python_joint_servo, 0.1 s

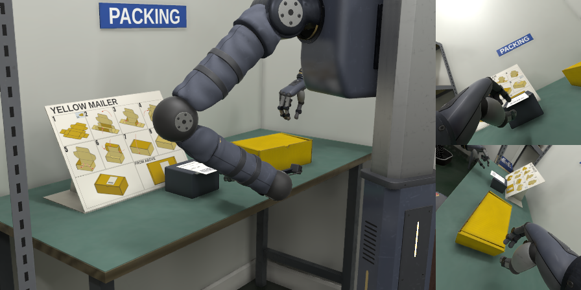R joints 83 27 -112 46 -34 65 85, 626 -185 150, 0 3 -100, -8 100 3, 26, tips 15 27 124, 24 67 125, 6 67 125, -10 40 66, -22 39 59. L joints -7 53 -85 112 -89 -102 130, 270 257 87, 82 11 -56, -52 -25 -82, 10, tips 15 -29 125, 15 -64 125, 6 -44 75, -10 -40 66, -22 -39 60. Torso joints 758. Base. Camera -952 845 486, 88 -41 -23, -42 -91 0
right.servo_j([1.449, 0.479, -1.954, 0.805, -0.593, 1.132, 1.481])
right.gripper.move(0.026)
right.move_thumb(0.015, 0.027, 0.124)
right.move_index(0.024, 0.067, 0.125)
right.move_middle(0.006, 0.067, 0.125)
right.move_ring(-0.010, 0.040, 0.066)
right.move_little(-0.022, 0.039, 0.059)
left.servo_j([-0.114, 0.932, -1.485, 1.956, -1.551, -1.780, 2.273])
left.gripper.move(0.010)
left.move_thumb(0.015, -0.029, 0.125)
left.move_index(0.015, -0.064, 0.125)
left.move_middle(0.006, -0.044, 0.075)
left.move_ring(-0.010, -0.040, 0.066)
left.move_little(-0.022, -0.039, 0.060)
torso.move(0.758)
base.move(0.000, 0.000, 0.000)

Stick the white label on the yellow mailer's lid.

right.servo_j([1.448, 0.478, -1.954, 0.802, -0.592, 1.133, 1.481])
right.gripper.move(0.025)
right.move_thumb(0.015, 0.026, 0.124)
right.move_index(0.024, 0.068, 0.125)
right.move_little(-0.021, 0.039, 0.059)
left.servo_j([-0.098, 0.932, -1.473, 1.945, -1.530, -1.759, 2.282])
left.gripper.move(0.009)
left.move_index(0.015, -0.064, 0.126)
left.move_middle(0.006, -0.043, 0.074)
left.move_ring(-0.009, -0.040, 0.067)
left.move_little(-0.021, -0.040, 0.060)
